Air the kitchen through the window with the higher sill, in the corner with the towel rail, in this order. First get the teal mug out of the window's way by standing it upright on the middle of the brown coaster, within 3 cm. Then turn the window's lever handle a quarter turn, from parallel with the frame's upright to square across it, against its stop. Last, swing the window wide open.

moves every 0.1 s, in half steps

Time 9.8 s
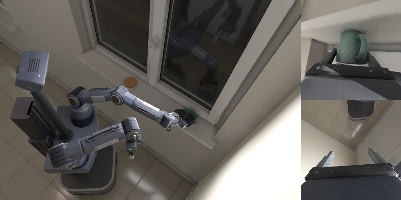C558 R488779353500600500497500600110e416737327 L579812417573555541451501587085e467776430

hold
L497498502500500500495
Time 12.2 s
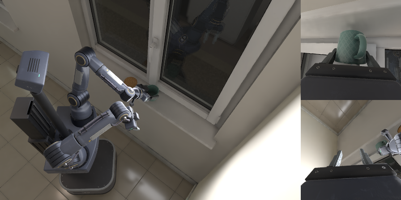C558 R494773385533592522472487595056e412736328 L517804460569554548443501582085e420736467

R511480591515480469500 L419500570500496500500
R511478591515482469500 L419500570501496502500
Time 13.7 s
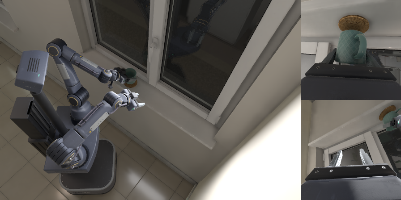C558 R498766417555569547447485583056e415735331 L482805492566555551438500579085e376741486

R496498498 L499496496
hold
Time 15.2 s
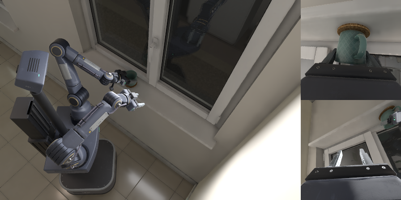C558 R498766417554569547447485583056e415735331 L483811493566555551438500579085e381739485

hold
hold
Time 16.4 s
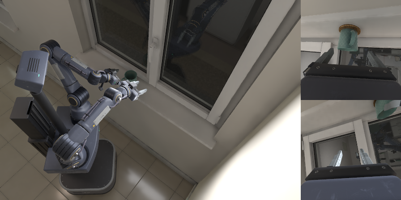C558 R500760438560548564431491572056e420735336 L466800485566555551438501579109e363748491

R506476582516484473500 L416462507
R504476579514484474500 L415466513
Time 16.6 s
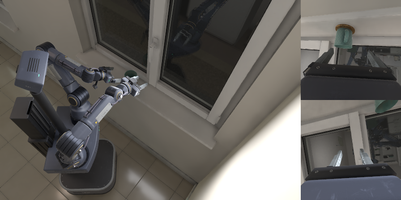C558 R501758447560539569427494568056e423736339 L457796486566555551438501579109e353756494

R505478573512484475500 L422468513
R504482557510486479500 L438474512
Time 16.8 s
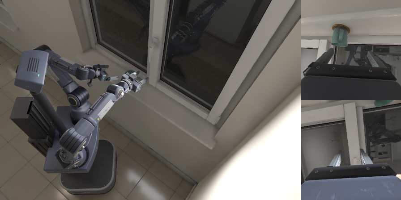C558 R501756455559531574422498563056e426736343 L450793488566555551439501579109e345764496

R503486541509490485500 L455480508
R500492519506496491500 L475488502e487524509
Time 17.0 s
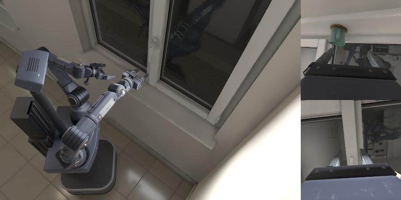C558 R502755458558527577421500561056e427736346 L446791489566555551438501579109e341769497

R499498506
hold
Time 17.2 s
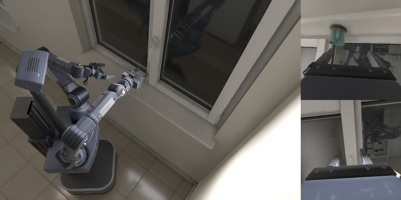C558 R502755459559526577421500561056e427736347 L445791489566555551438500579109e341771498

hold
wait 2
R499498496
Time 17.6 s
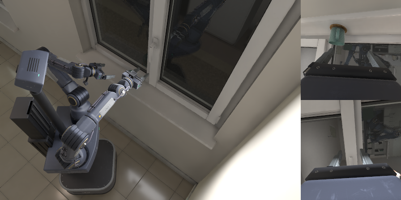C558 R502755459559526577421500561056e427736347 L445791489566555551438500579109e341771498

hold
R501498497
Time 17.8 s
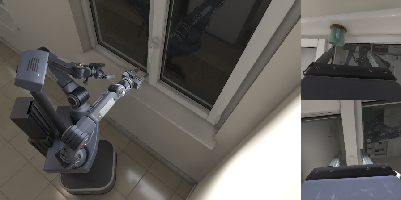C558 R502755458559526577421500561056e427736346 L446791489566555551438500579109e341771498

hold
R499498498
hold
R498494497 L499496498
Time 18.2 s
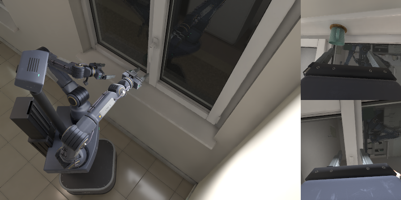C558 R502755458559526577421500561056e427736346 L446791489566555551438500579109e341770498

R498484497e503486498 L499484498e500486500
R499468498e503470498 L499468498e500468500
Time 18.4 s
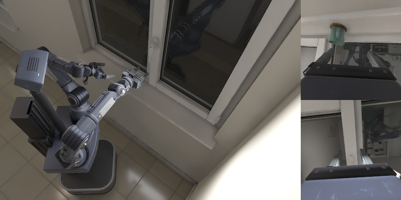C558 R502752458559526577421500561056e427736346 L446789489566555551438501579109e341770498

R501454497e502458499 L499452498e500456500
R499444498e503458498 L499444498e502454499
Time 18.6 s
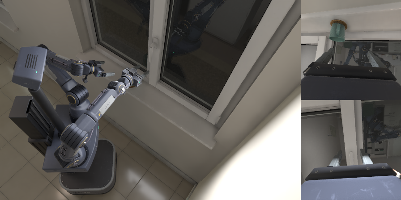C558 R502748458559526577421500561056e428731346 L446784489566555551438501579109e341765498

R498448497e502458499 L499448498e502456499
R499456498e500458500 L499458498e500458500
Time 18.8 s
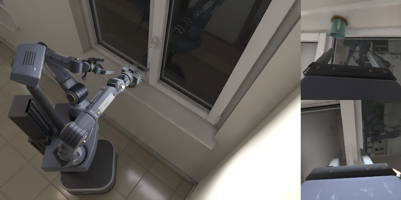C558 R502742458559526577421500561056e428727346 L446779489566555551438501579109e341761498

R499456498e500456500 L499458498e500456500
R499456498e500456500 L498456497e500456500
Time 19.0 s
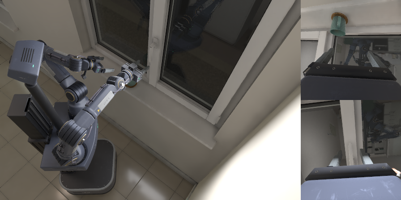C558 R502738459559526577421500561056e428723346 L446774489566555551438501579109e341756498

R499454496e500456500 L498454497e500456500
R498456497e500456500 L499456498e500456500
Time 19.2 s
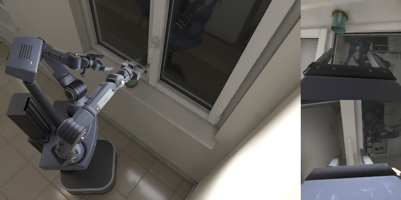C558 R502733458559526577421500561056e428718346 L445770489566555551438500579109e341752498

R499462498e498456501 L499464498e500458500
R499478498e498464504 L499478498e498468501
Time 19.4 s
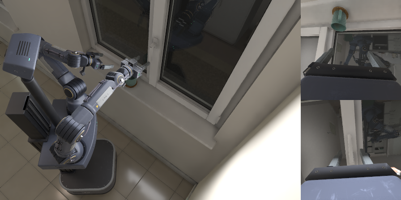C558 R502730458559526577421500561056e428713346 L446766489566555551438500579109e341747498

hold
L499498498
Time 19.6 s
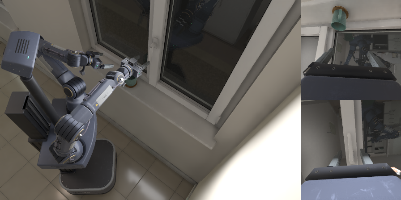C558 R502730458559526577421500561056e427711346 L446766489566555551438500579109e341745498

hold
hold
hold
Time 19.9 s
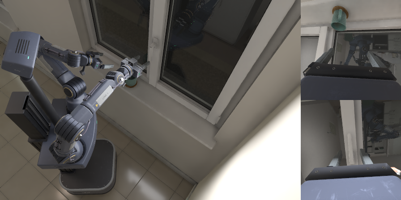C558 R502730458559526577421500561056e427711346 L446766489566555551438500579109e341745498

R512506514500500500488
R527514530
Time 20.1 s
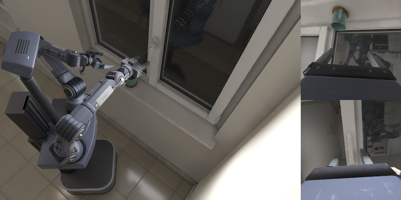C558 R503730459559526577421500561056e428711347 L445766489566555551438500579109e341745498

R540520546
R542518549
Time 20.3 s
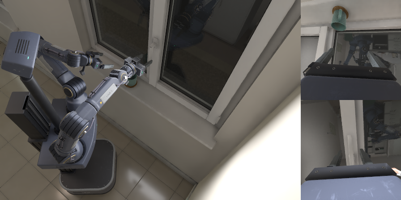C558 R507732464559526577421500561049e432713352 L446766489566555551438500579109e341745498

R538518547
R532514541
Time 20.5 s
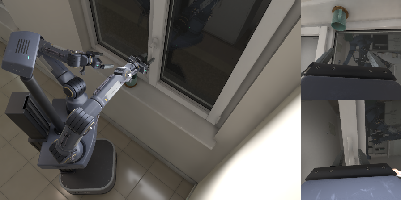C558 R511734470559526577421500561044e436715357 L446766489566555551438500579109e341745498

R526510533
R518506524
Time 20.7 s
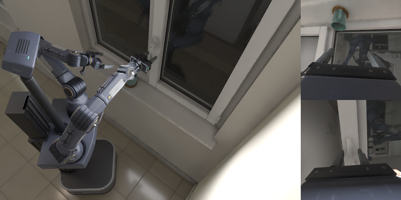C558 R514736474559526577421500561044e439717361 L446766489566555551438500579109e341745498

R510502512
hold
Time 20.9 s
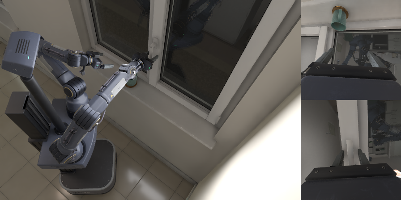C558 R516736476559526577421500561044e441718363 L446766489566555551438500579109e341745498

R498498497
R497498495500500500460
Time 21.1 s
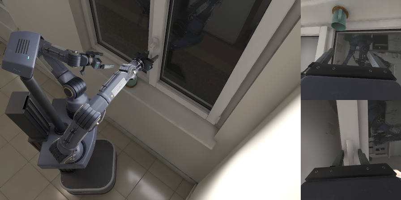C558 R516736476559526577421500561044e441718363 L446766489566555551438500579109e341745498

R498498497500500500460
R498496497500500500460
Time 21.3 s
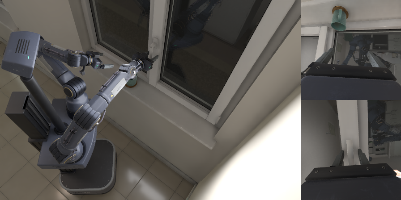C558 R516736475559526577421500561044e441718363 L446766489566555551438500579109e341745498

hold
R498498497500500500460
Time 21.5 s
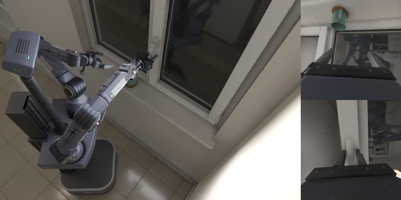C558 R516736476559526577421500561026e441718363 L446766489566555551438500579109e341745498

hold
hold
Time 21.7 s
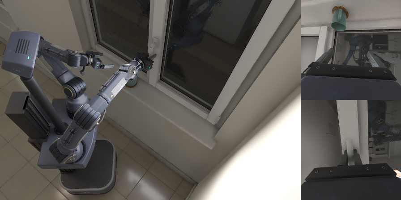C558 R516736475559526577421500561016e441718363 L446766489566555551438500579109e341745498

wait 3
R503498493496500493500
R510498489488500486500
